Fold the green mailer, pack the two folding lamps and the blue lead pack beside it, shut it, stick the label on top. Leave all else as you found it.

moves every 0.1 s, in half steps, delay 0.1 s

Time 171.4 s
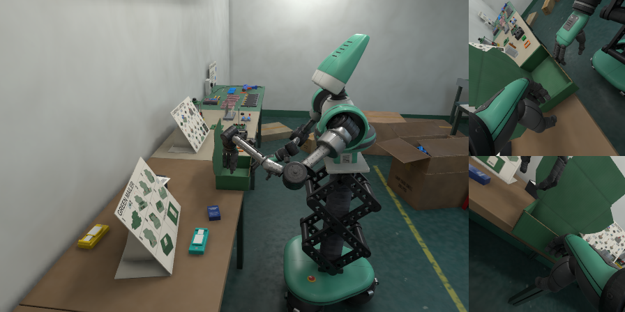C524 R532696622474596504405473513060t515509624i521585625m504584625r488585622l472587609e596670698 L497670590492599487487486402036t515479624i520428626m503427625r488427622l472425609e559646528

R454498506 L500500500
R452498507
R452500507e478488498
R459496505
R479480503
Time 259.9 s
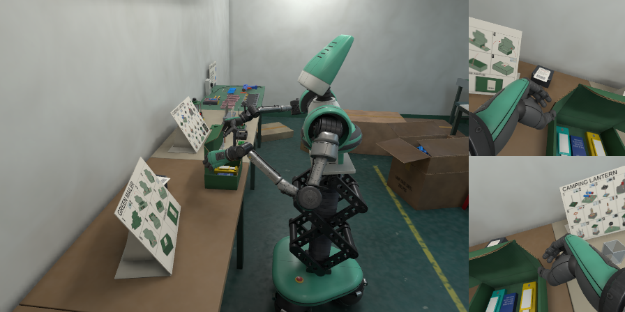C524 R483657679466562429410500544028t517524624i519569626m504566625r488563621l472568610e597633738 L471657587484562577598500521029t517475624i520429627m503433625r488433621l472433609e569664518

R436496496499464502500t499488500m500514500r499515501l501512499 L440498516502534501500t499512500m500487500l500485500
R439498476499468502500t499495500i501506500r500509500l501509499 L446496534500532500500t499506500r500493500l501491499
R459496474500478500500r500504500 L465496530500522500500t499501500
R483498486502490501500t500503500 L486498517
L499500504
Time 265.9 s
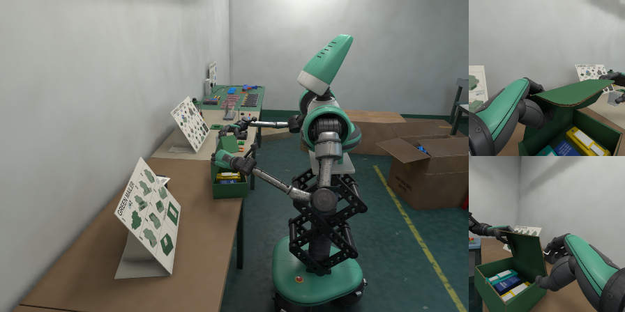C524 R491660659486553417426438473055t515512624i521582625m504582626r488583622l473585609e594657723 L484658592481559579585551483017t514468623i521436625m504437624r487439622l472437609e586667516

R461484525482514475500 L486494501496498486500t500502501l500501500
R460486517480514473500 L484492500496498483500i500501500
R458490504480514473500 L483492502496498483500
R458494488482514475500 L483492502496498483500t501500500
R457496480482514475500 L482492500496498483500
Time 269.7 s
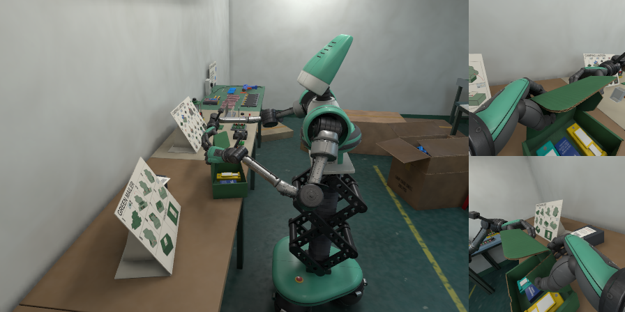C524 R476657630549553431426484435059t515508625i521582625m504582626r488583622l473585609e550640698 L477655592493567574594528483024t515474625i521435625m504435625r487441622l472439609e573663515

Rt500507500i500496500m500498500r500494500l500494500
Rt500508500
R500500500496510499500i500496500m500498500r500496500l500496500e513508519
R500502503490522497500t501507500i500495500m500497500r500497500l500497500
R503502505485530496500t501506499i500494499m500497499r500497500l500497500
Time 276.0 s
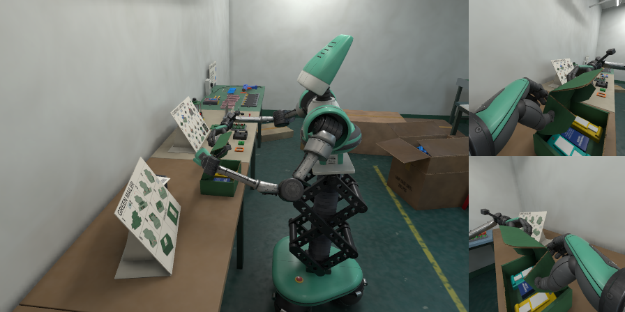C524 R483660641509563422419460458058t515509625i521583626m504582626r488582622l473585609e575649720 L472658589515564575565551444032t515477625i521429626m504431625r487430621l473428609e559664527

R535526492502498538500t500505500i500496500m500498500r500494500l500493500e544534503 L534526494514510530500t500498500i500499500
R535528492502496538500t500507499i500494499m500497499e545536496 L532526493514512530500t500495499
R534534494501494537500 L531528494513512529500t500496499i500503500
R529534496499492536500t500504500r500498500 L527528496511512527500t500496499
R518524497499496523500t500501500i501496500 L517518498506508518500t501495500m500501500r500504500l500504500
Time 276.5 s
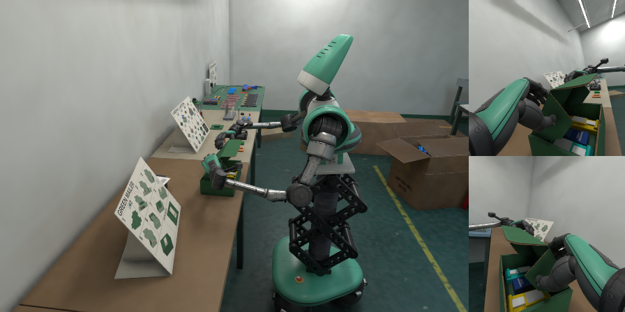C524 R490667640490564424438436454052t515514624i520583625m504579625r488577622l473578609e586659718 L480664588507557582544572447033t515477624i521428626m504430625r487430621l472428609e566670531

Rt500499500m500501500 Lt501495499
Rt500499500i500497500 Lt501500500i500501500m501500500r500499500l500499500
Rt500498500 Lt500502500m500499500
R503500500 L500500500
R506496518500498500500t501504500i500493500m500499500
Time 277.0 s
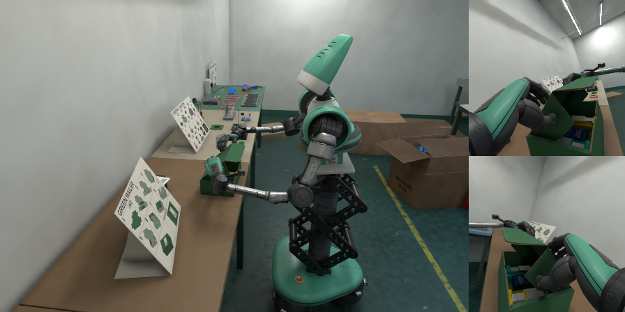C524 R491669640486563424443432454055t515512624i521583625m504580625r488576622l473578609e587660717 L481666588506556583538576447031t515476624i521430626m504430625r487430621l472428609e567671531

R508488543
R510474550517494504500t501506500i500492500m500497500r500498500l500498500
R513460537539486512500t500506500m500497500r500497500l500497500
R515448526556478517500t500505500i500495500m500496500r500497500l500496500
R516446518561476517500t500499500i501500500m500500501r500504500l500503500
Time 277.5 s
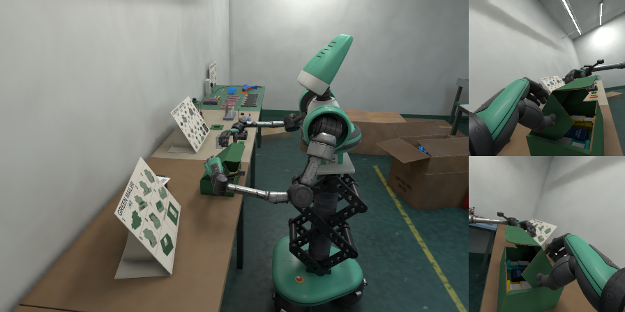C524 R494663649488575435450439438043t515519624i520576625m504577625r488574622l472576609e586650726 L481666588506556583538575447032t515476624i521430626m504430625r487430621l472428609e567671531

R515448510559488510500 Li500501500
R515454497551506504500
R513462485538524495500i500501500 L502500501
R507478485519522495500t500499500 Li500502499
R502492494
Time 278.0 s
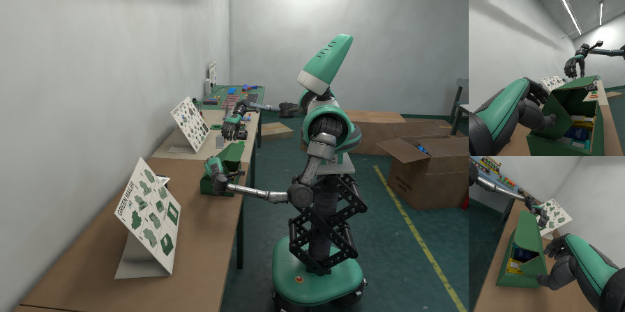C524 R497653650486595474450470418045t515517624i521577625m504577626r488578622l472579609e579636730 L481666588506556583538575447032t515477624i521429626m504430625r487430621l472428609e567671531

Li500503499
hold
R500498500500502500500
R501494493501508498500
R503490487505516497500 Lt500499500
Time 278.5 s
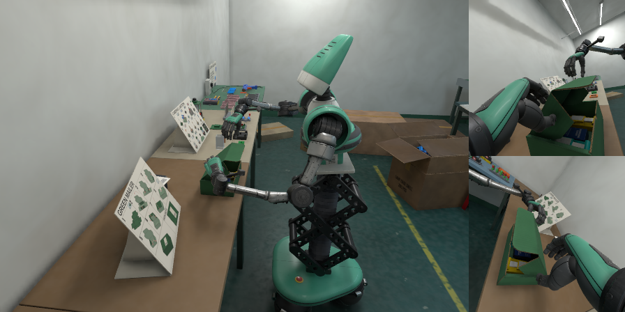C524 R497652650485596475448471420046t515516624i521577625m504577626r488578622l472579609e579636730 L481666588506556583539575447032t515477624i521429625m504430625r487430621l472428609e567671531

R503488484507522495500 Li501503500
R502488481508526494500
R503484471512538489500 Li501504500
R506478458517554486500 Li500504500
R507486441513566487500
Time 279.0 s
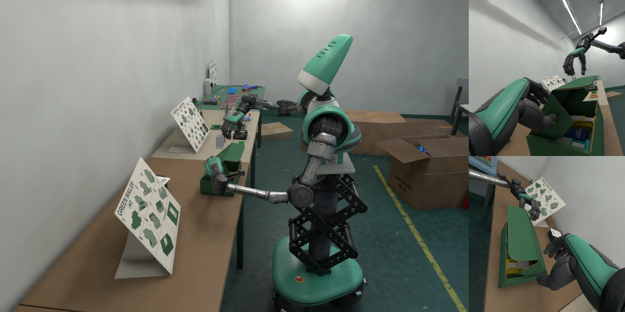C524 R498649645488598487427482434046t515516624i521577625m504577626r488578622l472579609e571634727 L481666588506556583539575447032t515477624i522430626m504430625r487430621l472428609e567671531

R506500427506570492500
R504516426503566497500
R501524433502558501500
R498536446499546504500
R496542458498534509500 Li499503499
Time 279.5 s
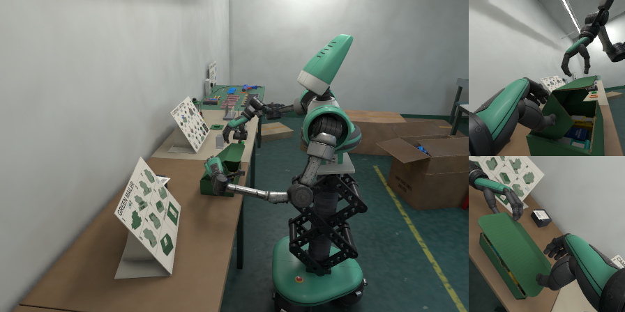C524 R498652629488599498402488483046t515516624i521577625m504577626r488578622l472579609e554637708 L481666588506556583539575447031t515477624i521430626m504430625r487430621l472428609e567671531

R493550476498520512500
R491550492500508513500
R494534501500500510500 Lt501499500i500501499
R499514502 Li500498500
R499504502t500502500
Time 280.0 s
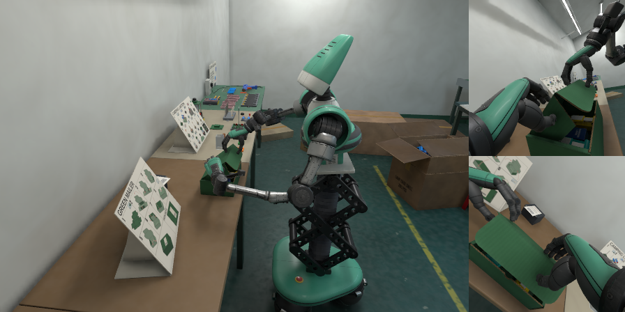C524 R497662624479598499402479496047t515515624i521578625m504577626r488578622l472579609e555642705 L481666588506556583538575447030t515477624i521433625m504430625r487430621l472428609e567671531

Lt501498500
hold
R499502502t500502501
R499512502501500506500t501503501 L498498490
R496528502499500517500 L496494476t500498500
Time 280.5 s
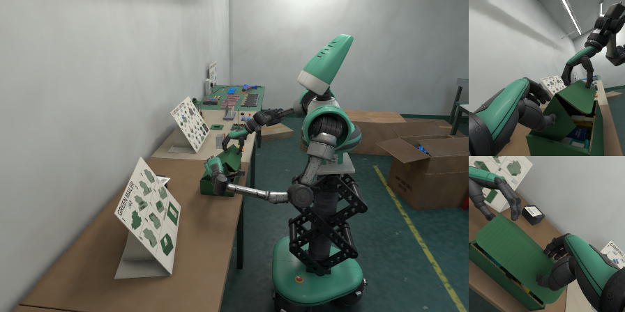C524 R496662624479598499402479496047t515515625i521578625m504577626r488578622l472579609e556642706 L481666588506556583538575447031t515476625i521431625m504430625r487430621l472428609e566670531

R496538502498500522500e520516517 L495488465497502497500t500499500
R496540502499500520500e520514517 L495482465495506493500t499501500
R500538500500500516500t501504499 L495474465489512488500
R506538499500500510500 L498466467486516483500
R515536497 L498462467482518480500
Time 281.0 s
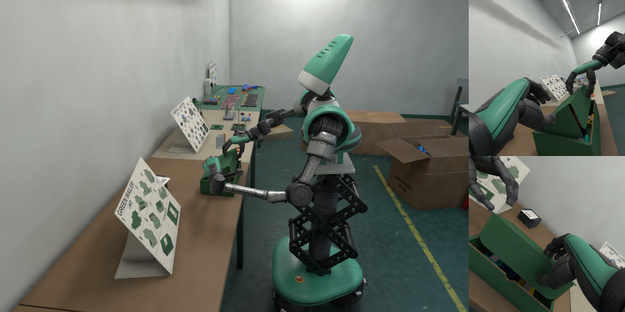C524 R496670624464593498407464496048t515515625i521578625m504577626r488578622l472579609e560646708 L481662579514560579539570440031t515476624i521431625m504430625r487430621l472428609e561664526

R525530495500500497500 L500462469482518480500
R533526491500500490500t500506499m500499499 L500466472480518481500
R540522489501498483500m500497499 L505470478478518482500
R537522489501498480500t499499500i500497500 L510474482477516484500
R529526493502500478500m500496499 L511476483476516482500
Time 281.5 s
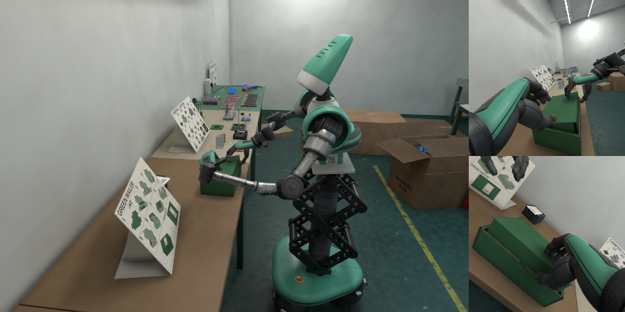C524 R504677623470595498405470496044t516519624i521578625m504579625r488578622l472579609e562650707 L482653572536568564539551423031t515476624i521431625m504430625r487430621l472428609e551653522

R519530495502500481500i500499500e498504493 L510478485477518481500
R511534499501500486500t500498500e500502497 L510478485477518481500
R506526499500500490500 L508484491483512486500e479466493
L504490495491506495500
Rm500499501
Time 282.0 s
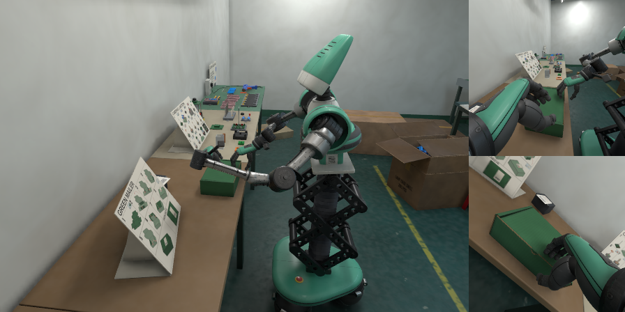C524 R508683622481598499402481496046t515516624i521578625m504577624r488578622l472579609e562650706 L485648568554571545534531411031t515476624i521431625m504430625r487430621l472428609e544644521

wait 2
Ri500498500
hold
Rm500498501
L497502500
Ri500498500
hold
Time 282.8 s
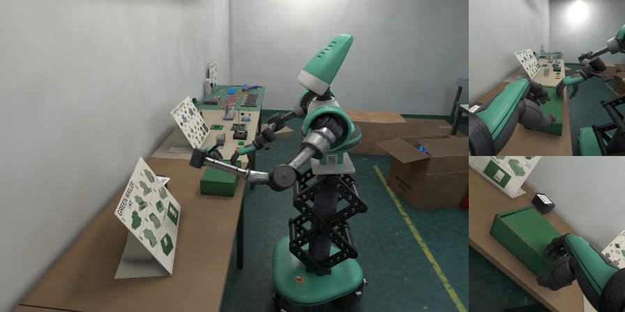C524 R508683622481598499402481496046t515516624i521578625m504577625r488578622l472579609e562650706 L485649567553572545533531411031t515476624i521431625m504430625r487430621l472428609e544644521

Ri500498500m500499501 L500498500
R503504503m500499502
R504486508
R503466515
R500448518i500501500m500499500
R503448518m500501499
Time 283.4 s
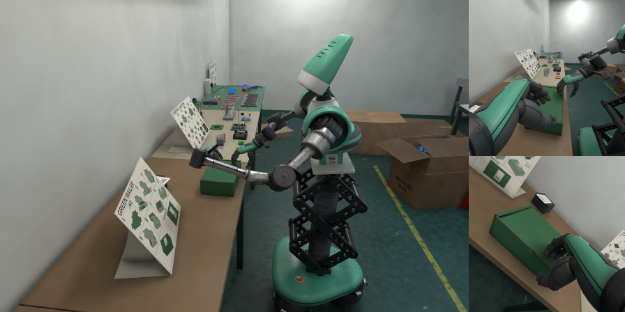C524 R509679624482598499402482495045t515516624i521576625m504576627r488578622l472579609e562648708 L485648567553572545533531411031t515476624i521431625m504430625r487430621l472428609e544644521

R502466510
Rm500501499
hold
hold
Ri500501500
Rt500496501i499505501m500494498r500498499
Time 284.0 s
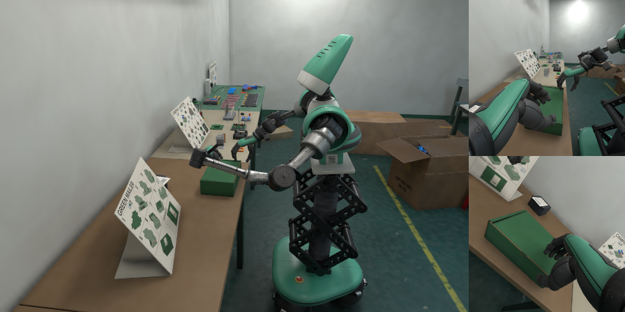C524 R509673625482598499402482496046t515516624i521577625m504577625r488578622l472579609e561647709 L485648567553572545533531411031t515476624i521431625m504430625r487430621l472428609e544644521

Rt500488502i498515502m500482487r500483493l501492499
Rt500480501i496519500m501470469r501469476l505471490
Rt500479499i495518498m502476460r502468458l507460468
Rt500484497i496514497m502487469r503481458l504471456
Rm501496484l502490466
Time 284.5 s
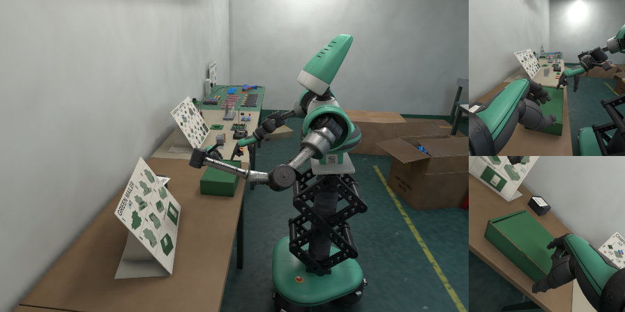C524 R509673625482598499402482496067t515492624i516602625m506545583r490541580l479538578e561647709 L485648567553572545533531411031t515476624i521431625m504430625r487430621l472428609e544644521

Rm500498493l500501483
Rm500499494r500500494
R501498506t500506501i500498501m500500496l500500497 L502500501497498500500
R496488543501494493500t500512501i500492501 L506506505485486506500
R493478587503488487500t500515501i500488501e540458577 L511510512469472513500
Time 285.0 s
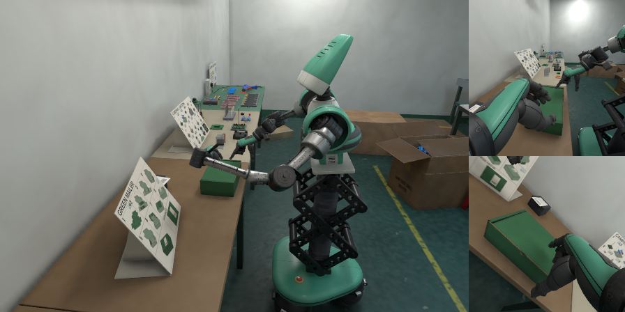C524 R509672628484599499401484494062t515494624i515600625m506543574r490540567l479539560e563646711 L485649568551574543536527411031t515476624i521431625m504430625r487430621l472428609e546645519

R492472613503486484500t500512500i500488500e557444594 L517512517460466517500
R493470619503486484500t500512500i500490500e565442588 L519512521458464517500
R493470619502486481500t500513500i500489500e568444574 L518516520458464517500
R490472616504486483500t500513500i500489500e567444563 L514516517458464517500
R491472615504486483500t500510500i500489500 L514516517458464517500
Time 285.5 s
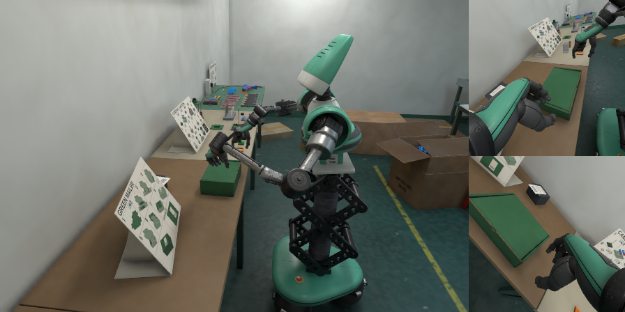C524 R507665658499600501402499481032t515515624i515581626m506543574r490540567l478539560e579631732 L488654571526594524561503421031t515476624i521431625m504430625r487430621l472428609e558643507

R491472615504486483500t500501500i500497500r500500499 L514516517458464517500
R493472616502484481500t501511498i501488498m500500498r500500498l500501498 L516518518458464517500
R492472610503486484500t500501500i500496500m500501500r500500499l501500500 L513518519460466517500
R494482573502490488500t500504499i500493499m501500500l501500500 L508510512473476511500
R497494529t499497501i499502501m500500501r500500501
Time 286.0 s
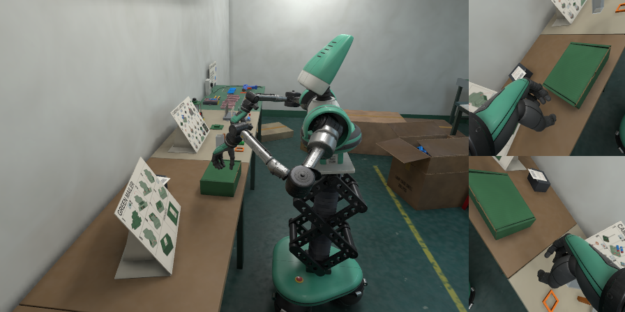C524 R506659686513599504406513470020t515523624i515570625m506544574r490540565l479539559e591622739 L491658574510599495582489444031t515476624i521431625m504430625r487430621l472428609e558639504

L498500499
hold
Ri500501500
hold
R502500501
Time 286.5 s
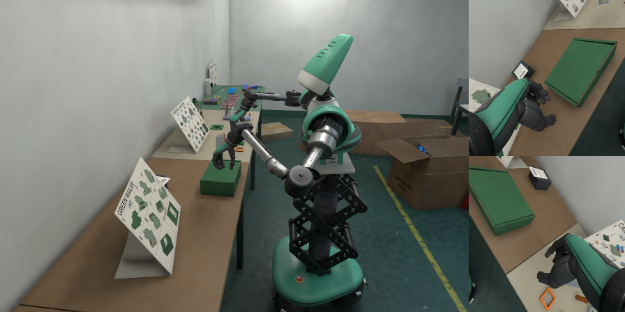C524 R506659686513599504406514469022t515521625i515572626m506544574r490540566l479539559e591622739 L491658574509599495582489444031t515476624i521431625m504430625r487430621l472428609e558639505

Rt500501500 L503500500
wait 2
L500498500
hold
B500501502
B501504508
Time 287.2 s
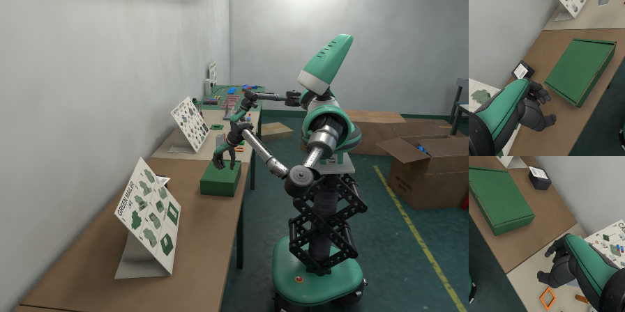C524 R506659686513599504406514469021t515522625i515572626m506544574r490540566l479539559e591622739 L491658574510599495582489444031t515476624i521431625m504430625r487430621l472428609e558639504

B501508519
B502513530
B502517541
R501498496 B503521550
B503525559
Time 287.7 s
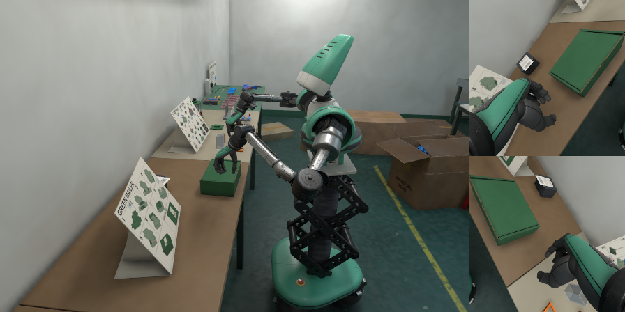C524 R498659669513599505409514460021t515522625i515572626m506544574r490540566l479539559e574622729 L494658557510599495587489453031t515476624i521431625m504430625r487430621l472428609e570639492

B504528566
B504531572
B504533577
B503535581
B503535583
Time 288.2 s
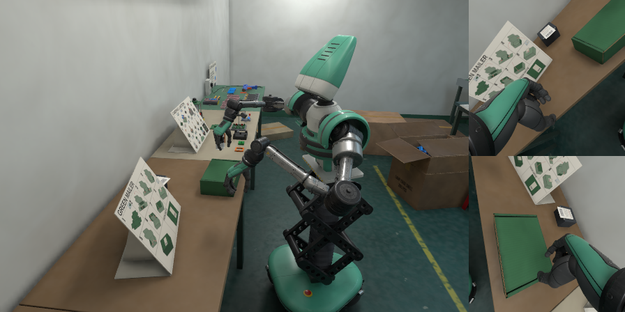C524 R484659623511599508422514439021t515522625i515572626m506544574r490540566l479539559e543622698 L509658513511599498597489476031t515476624i521431625m504430625r487430621l472428609e600639468

B503535583
B504535582
B504534580
B504532576
B503530570
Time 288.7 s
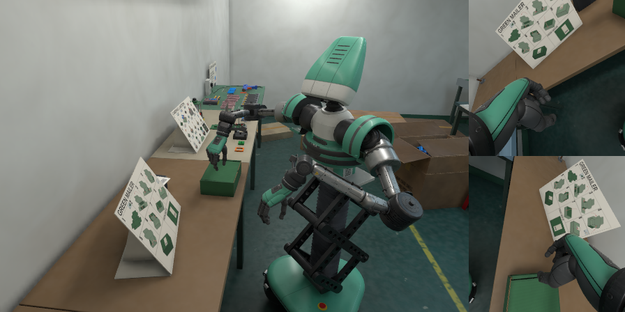C524 R484659567508599512444514419021t515522625i515572626m506544574r490540566l479539559e518622657 L540658468511599502599489506031t515476624i521431625m504430625r487430621l472428609e639639453

B503527563
B503523555
B502519547
B502516537
B502511526
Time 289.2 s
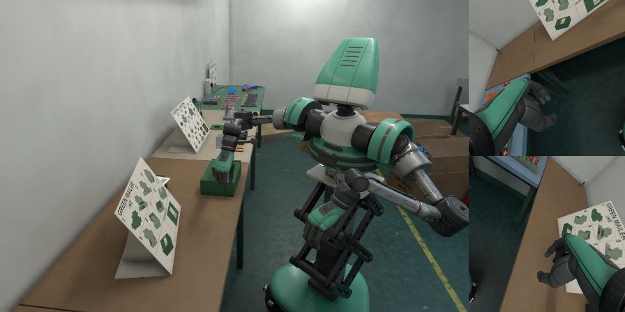C524 R494659529506599513462514409021t515522625i515572626m506544574r490540566l479539559e509622626 L569658444510599504596489526031t515476624i521431625m504430625r487430621l472428609e667639450

B502506515
hold
hold
hold
hold
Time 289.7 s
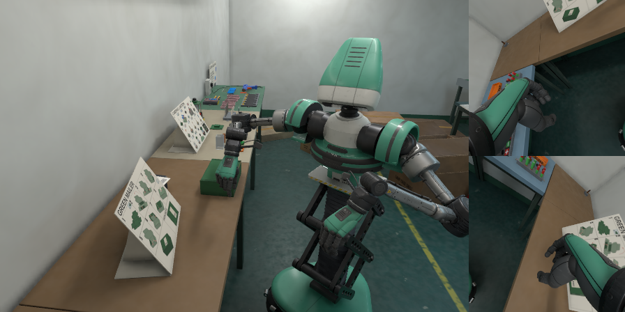C524 R497659523505599513465514407021t515522625i515572626m506544574r490540566l479539559e508622622 L574658441510599504595489529031t515476624i521431625m504430625r487430621l472428609e670639449

hold
hold
hold
hold
R469512531493522518500
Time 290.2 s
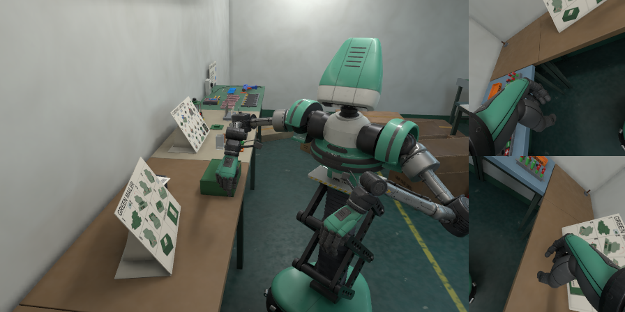C524 R497659523505599513465514407021t515522625i515572626m506544574r490540566l479539559e508622622 L574658441510599504595489529031t515476624i521431625m504430625r487430621l472428609e670639449

R438522563486542535500
R425526581483550543500
R427526579483550543500
R425530575484552544500
R425530573483552546500
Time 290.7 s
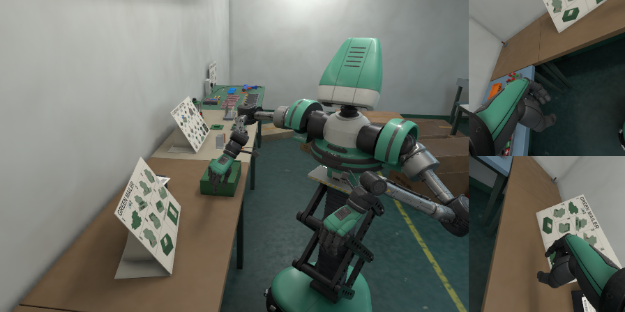C524 R480664539477597505433488427021t515522625i515572626m506544574r490540566l479539559e518613640 L574658441510599504595489529031t515476624i521431625m504430625r487430621l472428609e670639449

R423530571483552546500
R422530573483552546500
R420530574483552546500
R422532573484552544500
R422532573484554544500
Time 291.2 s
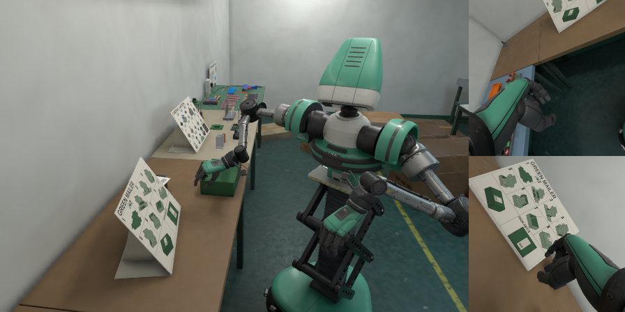C524 R459672558443582510421449466021t515522625i515572626m506544574r490540566l479539559e519616641 L574658441510599504595489529031t515476624i521431625m504430625r487430621l472428609e670639449

R420534572483554546500
R420534572483554546500
R420534572484554544500e483572445
R419532570484554544500e485574433
R424528564486550543500e487572427
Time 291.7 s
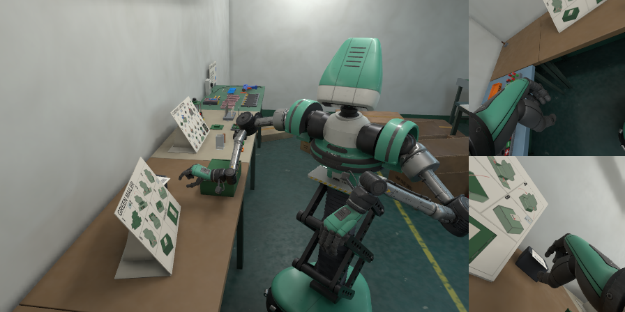C524 R438679578424558531442419509021t515522625i515572626m506544574r490540566l479539559e515632630 L574658441510599504595489529031t515476624i521431625m504430625r487430621l472428609e671639449

R453522541490534528500
hold
hold
hold
hold
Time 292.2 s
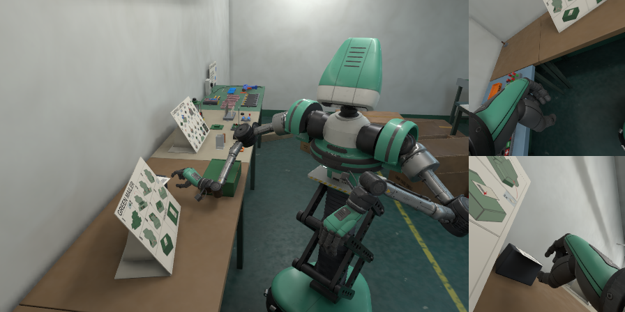C524 R430682586422547542459412523021t515522625i515572626m506544574r490540566l479539559e514639623 L574658441510599504595489529031t515476624i521431625m504430625r487430621l472428609e670639449

hold
R476506504t500506500i500494500
R455508507
R450508508t500506500i500494500
R457506508500500500500t500505500i500494500
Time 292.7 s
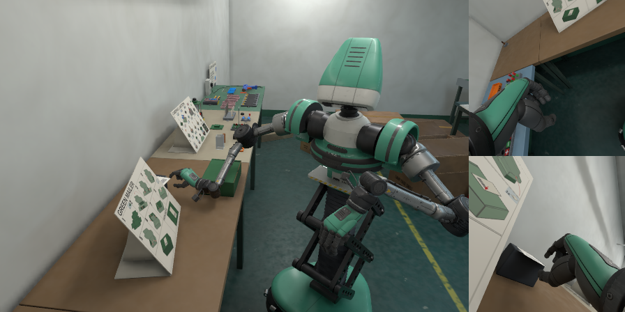C524 R424683587423547543459412523014t515527625i515567626m506544574r490540566l479539559e514640620 L574658441510599504595489529031t515476624i521431625m504430625r487430621l472428609e670639449

R461502509t500505500i500494500
R467502509t500505500i500493500
R479500506t500505500i501493500
Rt500505500i501493500
Rt500506500i501493500
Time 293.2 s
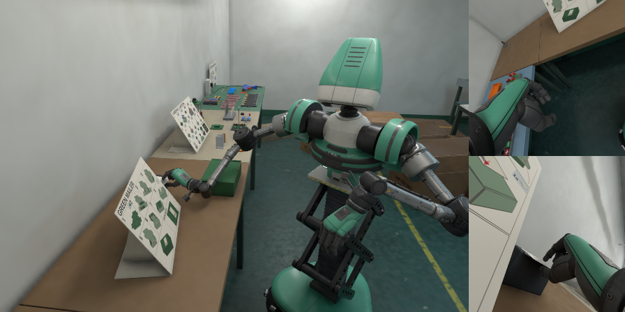C524 R416684589423547543459412523002t515534625i516558626m506544574r490540566l479539559e513641617 L574658441510599504595489529031t515476624i521431625m504430625r487430621l472428609e670639449

Rt500506499i501494499
Rt500506499
R500500500t500503499i501495499
Rt501508497i502489496m500500498r500500498l500500499
Rt502513495i503483493m500500497r500500497l500500497
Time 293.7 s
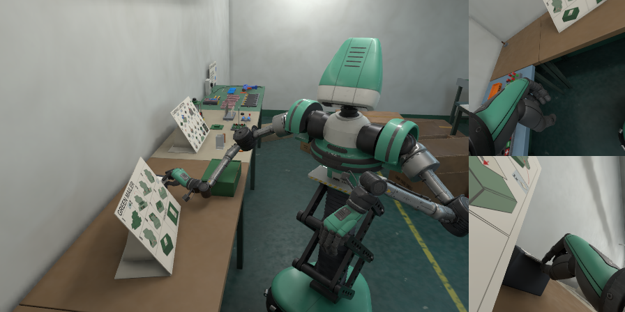C524 R416684589423547543459412523000t515539624i517554626m506544574r490540566l479539559e513641617 L574658441510599504595489529031t515476624i521431625m504430625r487430621l472428609e670639449

Rt502515494i503482492m500500497r500500497
R500500500t501514495m500500497r500500497l501500497
R498492499i502483493m500500497r500500497
R500482500m500500497r500500497l501501498
R499474502m500500497r500500497l500500498
